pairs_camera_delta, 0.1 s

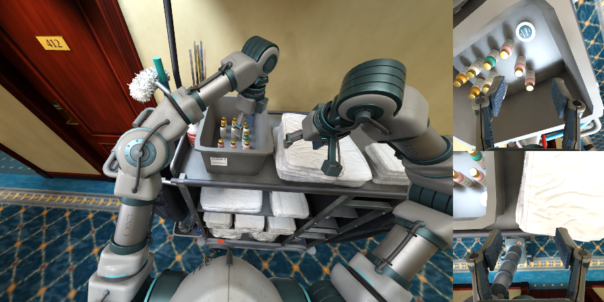R 211 -19 425, 3 29 96, 100 4 -5, 70. L 61 -79 514, -6 61 79, -61 61 -51, 60. Base. Head 3 48. Camera 1852, 0 -67 -74

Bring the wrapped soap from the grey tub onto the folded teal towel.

R: position x=+0 y=+0 z=+0 rotation rx=+0.0 ry=+0.1 rz=+0.0 | L: position x=+19 y=+18 z=+17 rotation rx=-3.3 ry=+6.6 rz=+0.5 | head pan=-0.1 tilt=+0.0
